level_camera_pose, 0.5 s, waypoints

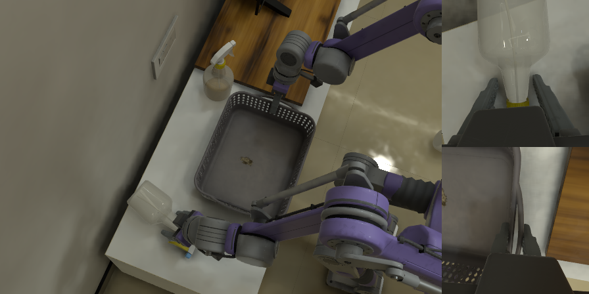R 209 1229 623, -5 99 -13, 36 14 92, 18. L -65 1272 296, -41 86 30, 59 0 81, 52. Camera 1294, 4 93 37, 100 -5 0
R552807406495599487536514592018 L484818324459586530559500581052

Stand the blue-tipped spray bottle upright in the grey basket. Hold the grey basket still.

R552807406495599487536514592013 L484819324459586530559500581028
